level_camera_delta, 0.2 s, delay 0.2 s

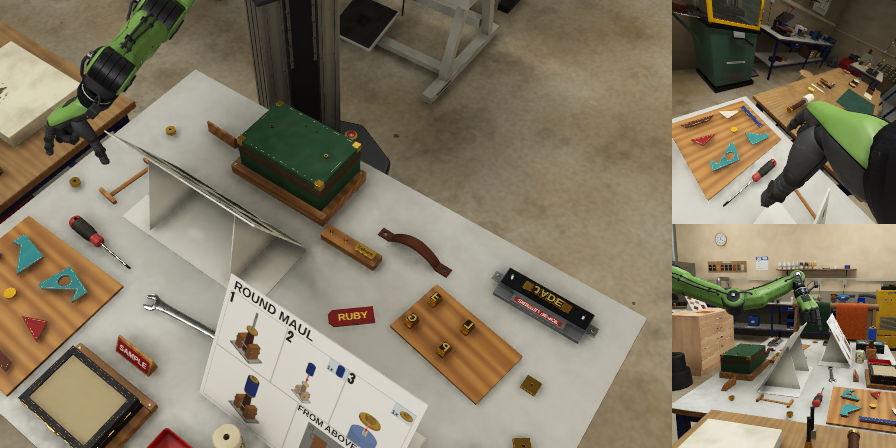R -526 1022 907, -5 97 -22, -98 0 21, 71, tips 15 -12 123, 15 105 124, 6 43 75, -10 40 66. Base. Camera 2150, -1 81 58, 100 1 0

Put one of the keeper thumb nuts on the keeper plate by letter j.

R500499500500500500501t500501500i500500500m500500500r500500499 B499500413
